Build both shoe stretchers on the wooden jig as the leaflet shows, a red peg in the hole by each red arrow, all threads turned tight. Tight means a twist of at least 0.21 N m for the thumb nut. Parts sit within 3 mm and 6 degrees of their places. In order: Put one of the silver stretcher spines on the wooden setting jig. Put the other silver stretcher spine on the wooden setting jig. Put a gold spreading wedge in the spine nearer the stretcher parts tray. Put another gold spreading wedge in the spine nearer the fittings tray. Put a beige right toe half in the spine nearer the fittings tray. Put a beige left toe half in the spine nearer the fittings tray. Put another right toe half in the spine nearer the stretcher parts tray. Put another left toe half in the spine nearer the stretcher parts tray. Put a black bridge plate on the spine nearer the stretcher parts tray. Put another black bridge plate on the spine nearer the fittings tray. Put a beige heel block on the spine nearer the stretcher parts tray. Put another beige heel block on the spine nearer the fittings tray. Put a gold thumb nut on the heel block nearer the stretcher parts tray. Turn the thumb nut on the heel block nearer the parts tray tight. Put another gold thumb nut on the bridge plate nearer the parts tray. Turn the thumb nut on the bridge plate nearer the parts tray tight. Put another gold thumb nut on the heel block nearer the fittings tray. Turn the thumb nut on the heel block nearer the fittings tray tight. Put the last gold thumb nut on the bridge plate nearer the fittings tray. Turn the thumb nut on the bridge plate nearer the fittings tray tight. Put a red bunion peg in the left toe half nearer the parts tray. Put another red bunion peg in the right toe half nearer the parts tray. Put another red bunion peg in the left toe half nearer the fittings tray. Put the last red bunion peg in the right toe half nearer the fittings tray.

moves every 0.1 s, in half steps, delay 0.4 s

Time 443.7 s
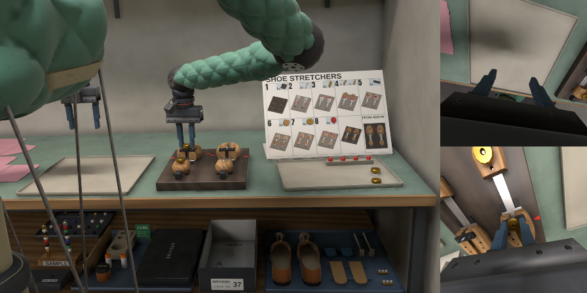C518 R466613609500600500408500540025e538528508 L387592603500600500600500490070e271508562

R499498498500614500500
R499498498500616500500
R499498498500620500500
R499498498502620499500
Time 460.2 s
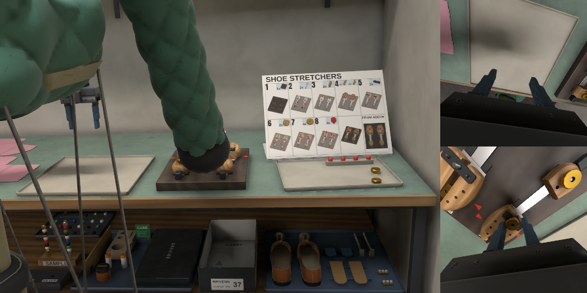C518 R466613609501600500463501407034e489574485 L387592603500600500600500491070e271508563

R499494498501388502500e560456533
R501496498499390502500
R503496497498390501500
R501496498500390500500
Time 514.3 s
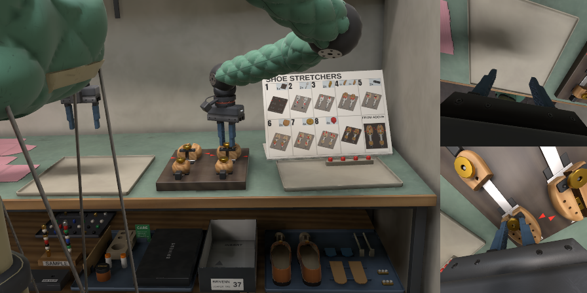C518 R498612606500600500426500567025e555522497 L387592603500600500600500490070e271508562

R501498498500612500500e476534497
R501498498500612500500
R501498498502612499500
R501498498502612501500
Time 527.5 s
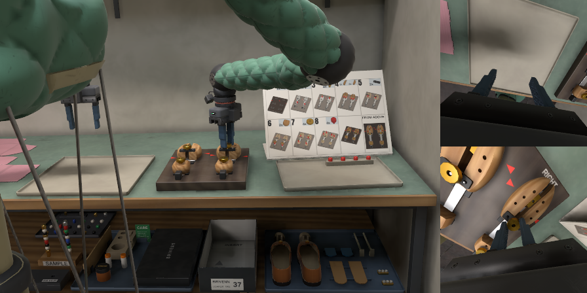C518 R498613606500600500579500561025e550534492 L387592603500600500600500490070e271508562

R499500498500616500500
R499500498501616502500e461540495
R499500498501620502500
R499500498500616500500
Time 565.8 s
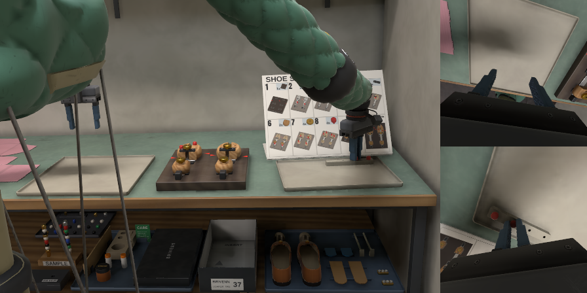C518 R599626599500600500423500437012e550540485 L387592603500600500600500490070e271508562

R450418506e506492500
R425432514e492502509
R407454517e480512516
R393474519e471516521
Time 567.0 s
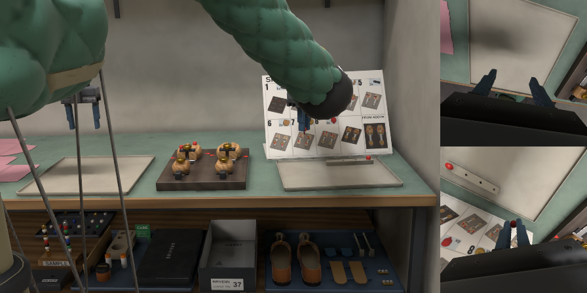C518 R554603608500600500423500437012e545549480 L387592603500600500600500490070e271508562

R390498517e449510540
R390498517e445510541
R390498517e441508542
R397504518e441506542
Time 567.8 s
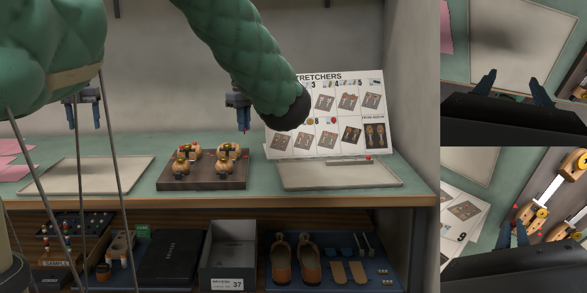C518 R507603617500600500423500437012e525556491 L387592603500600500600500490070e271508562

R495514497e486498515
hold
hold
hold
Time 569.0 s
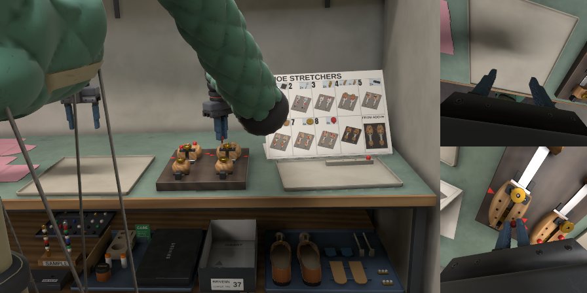C518 R494611619500600500423500437012e517559494 L387592603500600500600500491070e271508563

R499508496
R499508496
R499508496
R499508496
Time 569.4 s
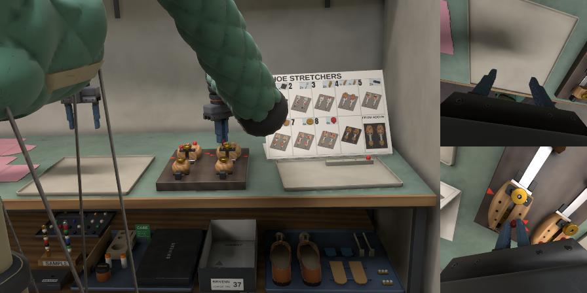C518 R494614619500600500423500437012e516559494 L387592603500600500600500490070e271508563

hold
hold
R501500498500500500510
R499500498500500500508
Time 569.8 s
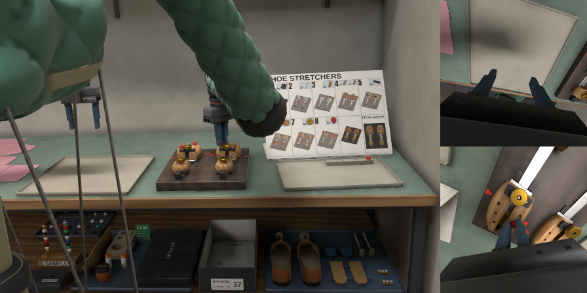C518 R494616619500600500423500437012e515560493 L387592603500600500600500490070e271508563

hold
hold
R503492497
R503472495
R507452496
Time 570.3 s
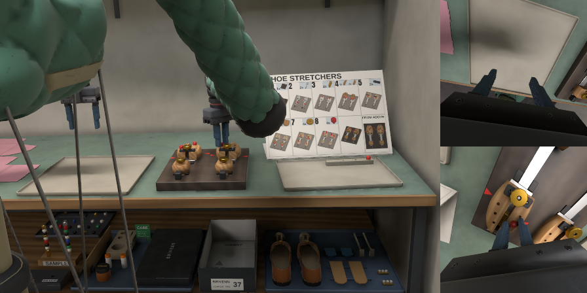C518 R494616619500600500423500437022e515560493 L387592603500600500600500490070e271508563

R537444491501498502500e526478509
R573448485501496502500e544474502
R601466481500496500500e550474494
R608486479500494500503e548478492
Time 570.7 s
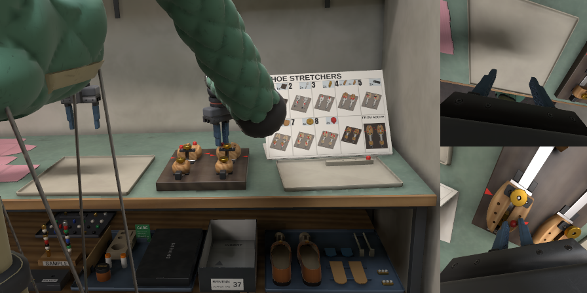C518 R494613619500600500423500437020e516559493 L387592603500600500600500490070e271508563

R612494478500494500500e547476490
R612496478500494500505e543476492
R608496479500492500500e540476495
R610498478500492500500e538474495
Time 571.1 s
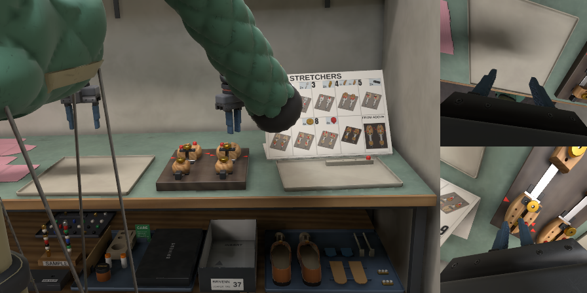C518 R510604616500600500424500435020e528555489 L387592603500600500600500490070e271508563

R610496478500494500500e537472498
R613496480500494500504e535470500
R613498480500494500500e532470503
R610496478500494500500e529470506
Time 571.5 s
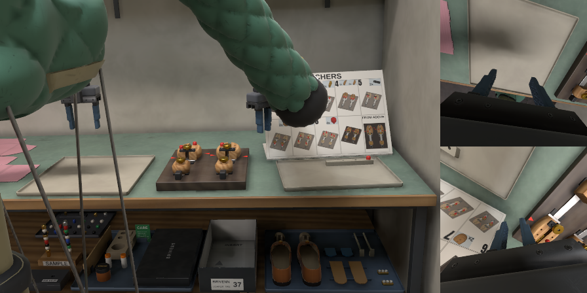C518 R534604612500600500428500430025e539551484 L387592603500600500600500490070e271508562

R612496476500494500500e527468507
R606498479502494499500e522468512
R613498480502494499500e522464517
R612500478500494500500e519464522
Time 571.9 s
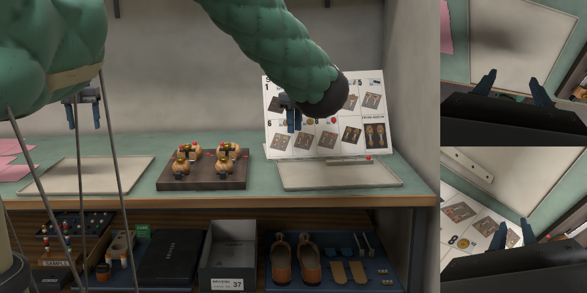C518 R559604608500600500432500427029e548545481 L387592603500600500600500490070e271508562

R608508477500494500500e513464530
R605518480501494498500
R592540481501494498500
R578556483500494500500
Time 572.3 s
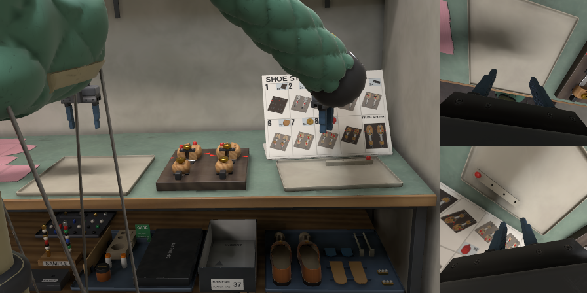C518 R583604604499600500435500424029e555539480 L387592603500600500600500490070e271508562

R547556489500496500500
R519542492
R503524495
hold
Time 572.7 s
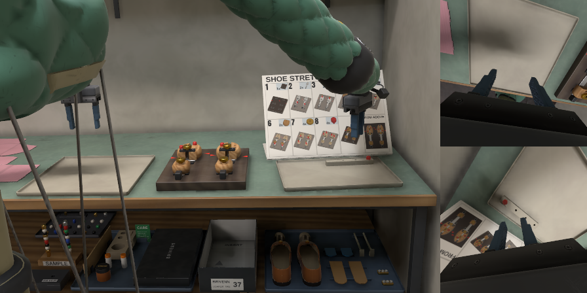C518 R605611600500600500439500421029e556533485 L388592603500600500600500490070e271508562

hold
hold
R498516494
R498534494
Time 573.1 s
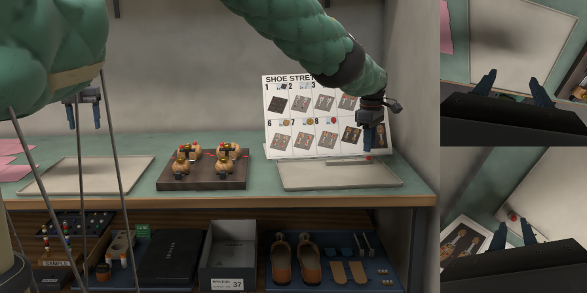C518 R609620599500600500440500420029e554533488 L388592603500600500600500490070e270508562

R498534494
R499522496
hold
R496498495
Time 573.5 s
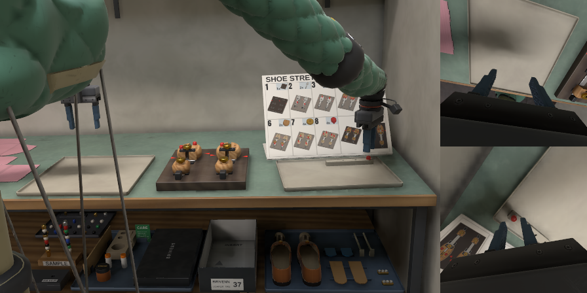C518 R609622599500600500440500420029e552533490 L387592603500600500600500490070e271508562

hold
R498496494500500500470
hold
hold
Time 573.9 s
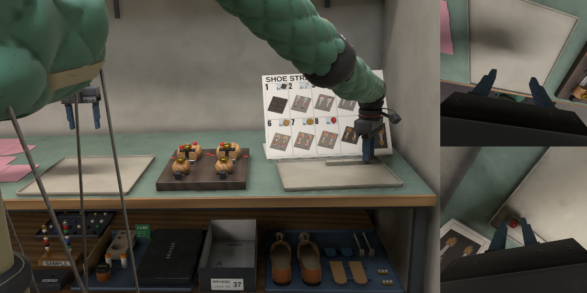C518 R609627599500600500440500420029e551534491 L388592603500600500600500490070e270508562

hold
R499494496
R499484496
R499470498
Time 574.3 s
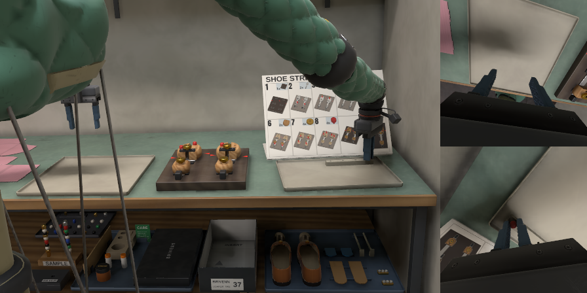C518 R609627599500600500440500420012e551534492 L387592603500600500600500490070e271508562

R497446497502496499500
R491426496500492500500e517484493
R466420499501484502500e518488489
R438422508501474502500e509498489
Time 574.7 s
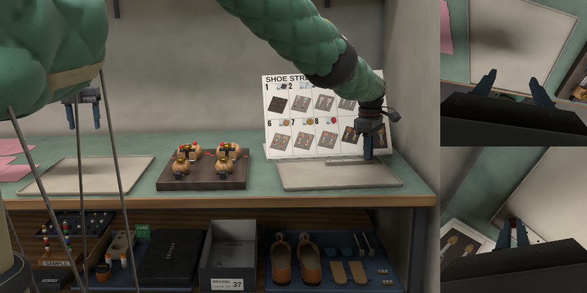C518 R609624599500600500440500420012e552534490 L388592603500600500600500490070e270508562

R413442509501468502500e498508494
R401462510498466501500e488512503
R391478513498462501500e482514509
R391488513499462502500e477514515
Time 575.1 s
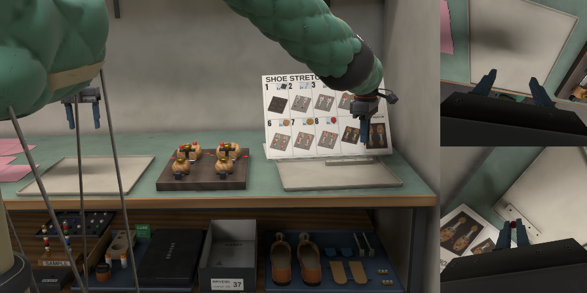C518 R602608600501600501450501413012e558535481 L388592603500600500600500491070e270508562

R391494513501462502500e474514518
R389496513501462502500e471514523
R393498510500464500500e472514525
R391498511500462500500e470512527
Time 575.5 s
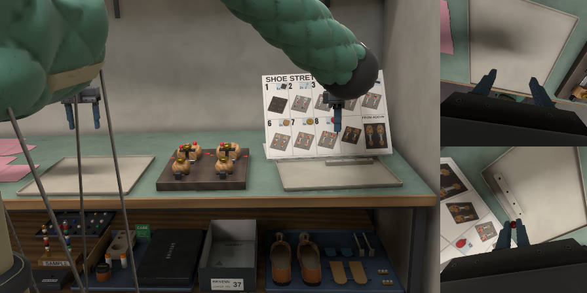C518 R580603603501600500475500403012e557538477 L387592603500600500600500490070e271508562

R393498510501462502500e470510532
R389498512499462502500e466510535
R395498510498464501500e465508537
R393498512500462500500e463506538
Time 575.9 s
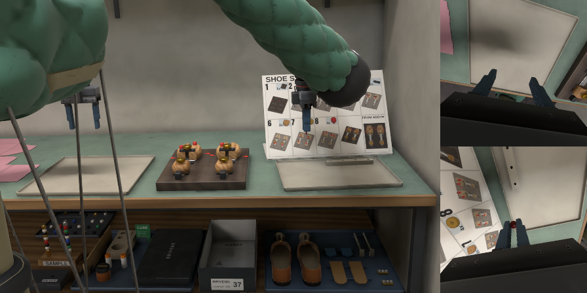C518 R556603606501600500503500400012e553542478 L387592603500600500600500490070e271508562

R393498512501462502500e462506540
R395500510501464502500e462506540
R393506510501464502500
R405516511500466500500
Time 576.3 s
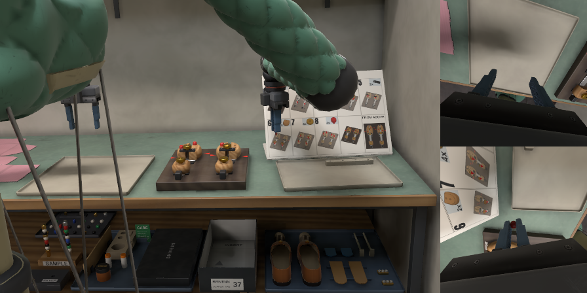C518 R532603609501600500532500405012e548544483 L387592603500600500600500490070e271508562

R435528506500476500500
R465530502500486500500
R489518499501494502500
R499504498
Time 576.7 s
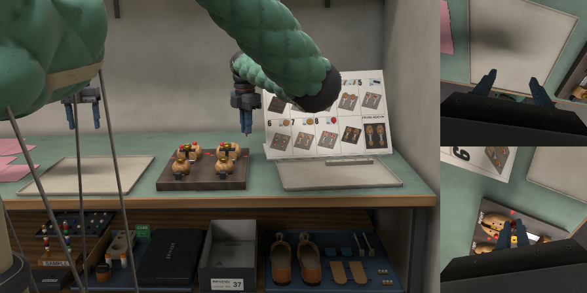C518 R509605612500600500556500417012e541546489 L387592603500600500600500490070e271508562

hold
hold
R499502498
R501510498
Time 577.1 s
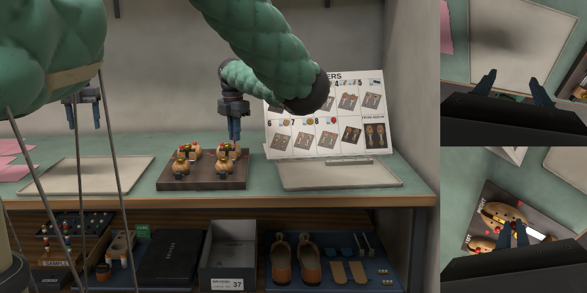C518 R505610613500600500561500421012e538548490 L387592603500600500600500490070e271508563

R501512498
R501508498
R501506498
R501506498
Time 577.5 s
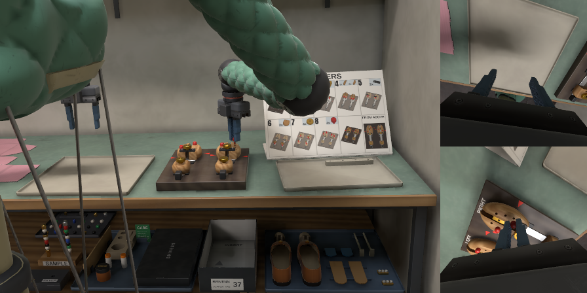C518 R505611613500600500561500421012e537548490 L387592603500600500600500490070e271508562

R501506496
R499508496
R499508498
R499508498
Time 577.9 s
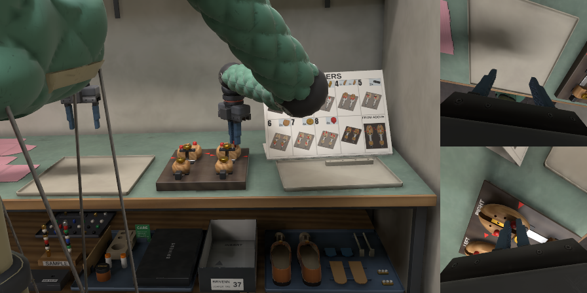C518 R505614613500600500561500421012e537549490 L387592603500600500600500490070e271508562

hold
hold
R501498498
hold
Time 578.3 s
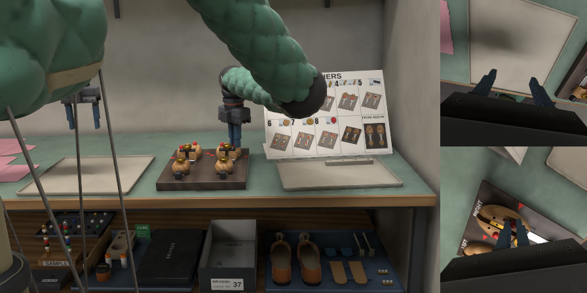C518 R505616613500600500561500421012e536549490 L387592603500600500600500490070e271508562

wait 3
R501498498502500499510
R501498498502500499509
hold
hold
R501494498
R501474498
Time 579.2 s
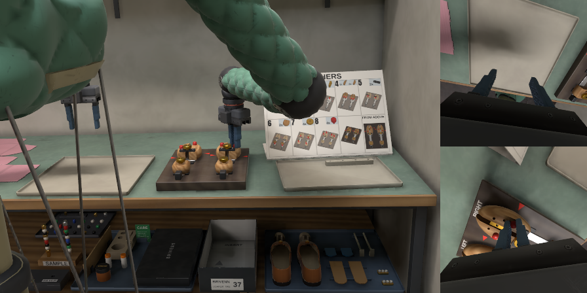C518 R505616613500600500561500421013e536549489 L387592603500600500600500490070e271508562

R503448495
R516422491e522472512
R534410482
R561420472
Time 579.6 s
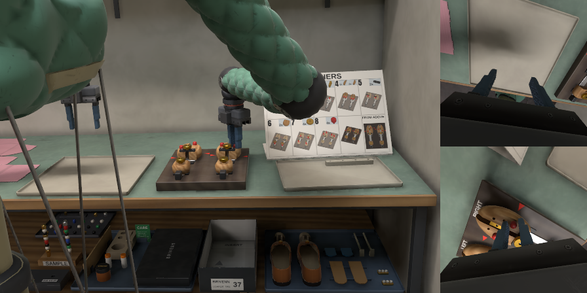C518 R505616613500600500561500421021e536549489 L387592603500600500600500490070e271508562

R583440461498500501515
R595462454
R601474454500500500533
R601488452e547478461
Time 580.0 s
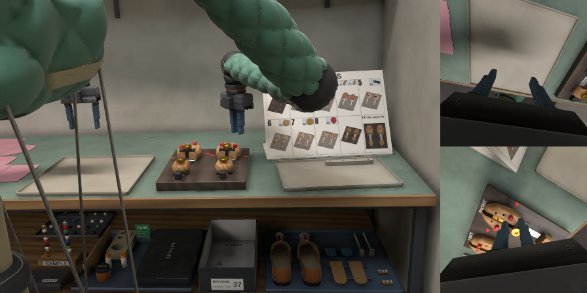C518 R510599611500600501561501421021e545544486 L387592603500600500600500490070e271508562

R601492452500500500519
R603494451
R599498453
R601498452
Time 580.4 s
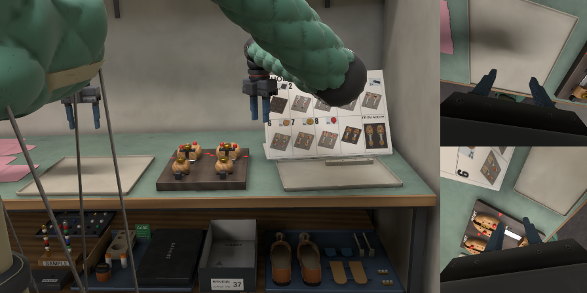C518 R530592601500600501561500421054e557540475 L388592603500600500600500490070e271508562

R604498451
R603498453e530476468
R597498455
R575496464
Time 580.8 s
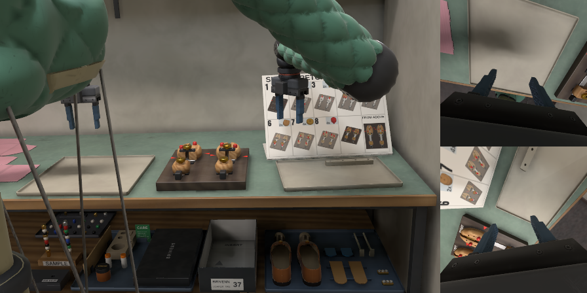C518 R552592591500600500561500421070e567536463 L387592603500600500600500490070e271508562

R551498475
R523498487
R505498494
hold
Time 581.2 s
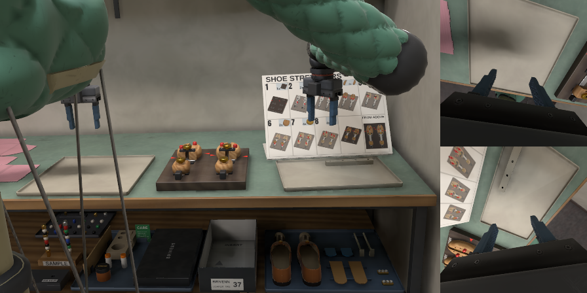C518 R573592582500600500561500421070e573531454 L388592603500600500600500490070e271508562

hold
hold
hold
hold
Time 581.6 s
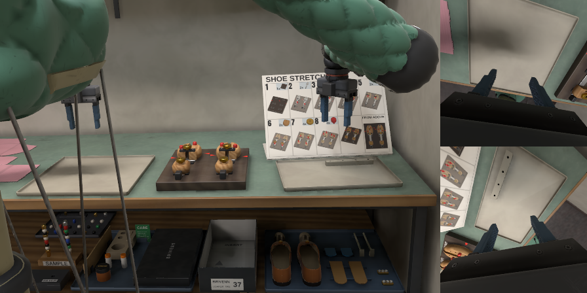C518 R578592580500600500561500421070e574530452 L388592603500600500600500490070e271508562

hold
hold
hold
hold
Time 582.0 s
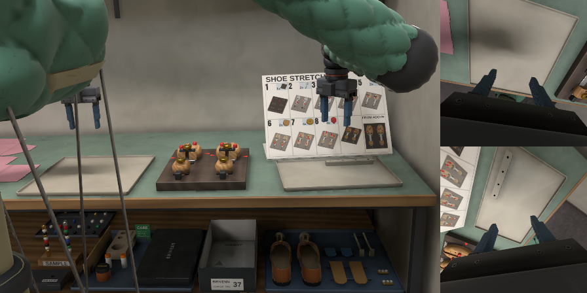C518 R578592580500600500561500421070e574530452 L388592603500600500600500490070e271508562

hold
hold
hold
hold
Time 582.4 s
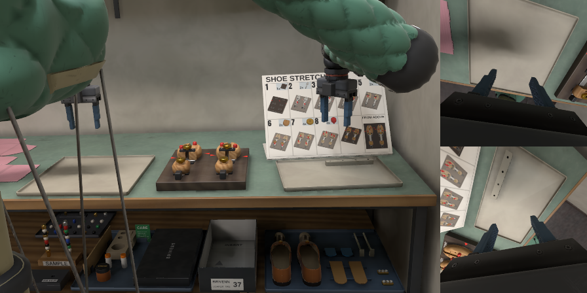C518 R578592580500600500561500421070e574530452 L388592603500600500600500490070e271508562

done
